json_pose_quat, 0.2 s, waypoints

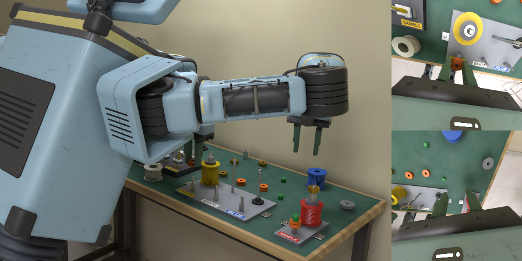R 537 -338 163, 0 0 -100, 35 -94 0, 42. L 366 -81 100, 0 0 -100, 0 -100 0, 26. Base. Camera -593 -968 605, 70 64 -30, 68 -73 3
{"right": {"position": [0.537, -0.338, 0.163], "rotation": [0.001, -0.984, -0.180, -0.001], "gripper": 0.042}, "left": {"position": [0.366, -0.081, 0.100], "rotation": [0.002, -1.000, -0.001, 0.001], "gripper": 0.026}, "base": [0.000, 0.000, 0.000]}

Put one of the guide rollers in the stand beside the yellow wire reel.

{"left": {"position": [0.365, -0.081, 0.096], "gripper": 0.000}}
